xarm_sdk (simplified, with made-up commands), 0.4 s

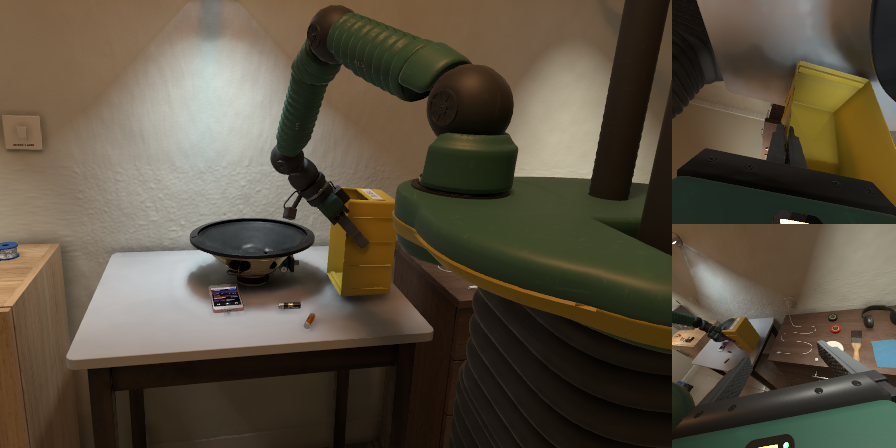R 348 -394 453, 66 53 -53, 53 -83 -16, 110. L 530 242 138, 10 -67 -73, 99 15 -1, 3. Base. Camera -613 453 513, 95 -12 -28, -11 -99 5
right.set_servo_cartesian([348.3, -393.6, 452.6, -163.4, -56.1, 18.8])
right.set_gripper_position(850)
left.set_servo_cartesian([530.1, 241.9, 138.1, -179.6, 42.9, 98.7])
left.set_gripper_position(22)
base.move(0.0, 0.0, 0.0)

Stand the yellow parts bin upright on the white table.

right.set_servo_cartesian([347.6, -393.9, 452.6, -163.4, -56.1, 18.8])
left.set_servo_cartesian([529.2, 249.8, 202.2, -189.1, 35.7, 84.4])
left.set_gripper_position(0)
